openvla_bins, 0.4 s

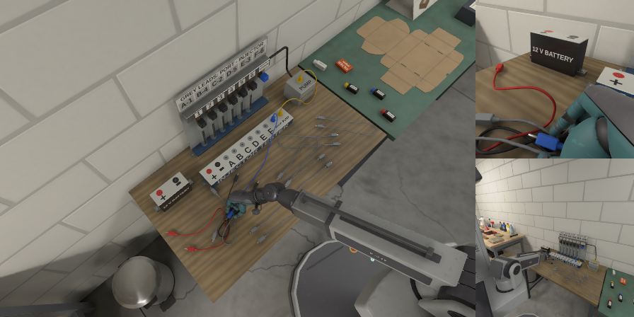R -25 223 1165, -29 76 58, -82 -51 25, 8, tips 15 28 122, 15 67 123, 6 36 86, -8 32 78, -18 32 70. Base. Camera 1949, -2 -43 -90

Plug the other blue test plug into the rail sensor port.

128 128 128 128 128 128 6 128 133 128 128 133 129 128 128 128 128 128 128 128 128 128 128 128 128
